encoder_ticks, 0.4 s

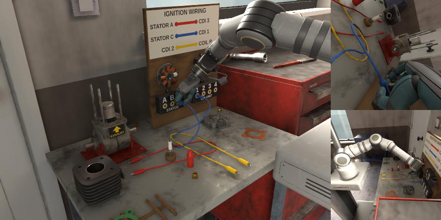R joints -30 71 -58 75 -75 -76 33, 615 71 86, 40 0 -91, -1 100 0, 1, tips 19 30 89, 16 49 93, 6 38 53. Torso joints 586. Base. Camera -74 629 440, 75 -53 -39, -59 -81 -5
1709,2858,1392,2904,1200,1178,2422,1,19,30,89,16,49,93,6,38,53,586,0,0,2048

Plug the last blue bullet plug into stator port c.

1710,2858,1392,2905,1195,1166,2408,2,20,30,89,16,51,93,6,38,52,586,0,0,2048
